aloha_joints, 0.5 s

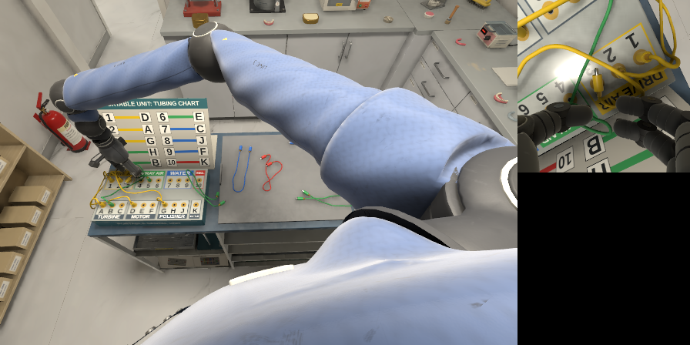R joints 78 -4 -104 63 -73 -6 127, 791 205 88, 0 0 -100, 86 50 0, 25, tips 0 -24 159, 15 23 160, -15 23 160. Torso joints 918. Base. Head -25 58. Camera 121 -31 899, 47 -22 -85, -43 -90 0
[1.355, -0.061, -1.807, 1.106, -1.275, -0.101, 2.222, 0.16, 0.000, -0.024, 0.159, 0.015, 0.023, 0.160, -0.015, 0.023, 0.160, 0.918, 0.000, 0.000, 0.000, -0.441, 1.017]

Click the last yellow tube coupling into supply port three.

[1.311, -0.064, -1.786, 1.092, -1.275, -0.141, 2.358, 0.16, 0.000, -0.024, 0.159, 0.015, 0.023, 0.160, -0.015, 0.023, 0.160, 0.918, 0.000, 0.000, 0.000, -0.439, 1.017]
